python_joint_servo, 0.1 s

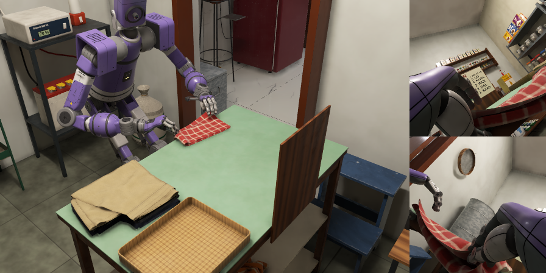R joints 18 34 -17 119 113 -6 -87, 470 -91 810, 67 47 -57, 47 33 82, 0, tips 16 40 126, 22 52 126, 7 51 127, -12 45 119. L joints 27 40 -24 115 -37 1 70, 508 102 820, 68 -46 -57, -47 33 -82, 45, tips 15 -17 125, 21 -77 125, 4 -77 125, -13 -77 122. Torso joints 348. Base. Camera 1597 -1146 1766, -56 63 -54, 75 66 -2
right.servo_j([0.306, 0.593, -0.304, 2.083, 1.978, -0.101, -1.518])
right.gripper.move(0.000)
right.move_thumb(0.016, 0.040, 0.126)
right.move_index(0.022, 0.052, 0.126)
right.move_middle(0.007, 0.051, 0.127)
right.move_ring(-0.012, 0.045, 0.119)
left.servo_j([0.475, 0.699, -0.411, 2.016, -0.642, 0.017, 1.225])
left.gripper.move(0.045)
left.move_thumb(0.015, -0.017, 0.125)
left.move_index(0.021, -0.077, 0.125)
left.move_middle(0.004, -0.077, 0.125)
left.move_ring(-0.013, -0.077, 0.122)
torso.move(0.348)
base.move(0.000, 0.000, 0.000)

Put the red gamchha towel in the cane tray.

right.move_thumb(0.020, 0.082, 0.105)
right.move_index(0.018, 0.027, 0.115)
right.move_middle(0.005, 0.036, 0.119)
left.servo_j([0.464, 0.696, -0.403, 2.018, -0.643, 0.023, 1.222])
left.gripper.move(0.037)
left.move_thumb(0.015, -0.021, 0.125)
left.move_index(0.021, -0.072, 0.125)
left.move_middle(0.004, -0.072, 0.125)
left.move_ring(-0.013, -0.072, 0.122)
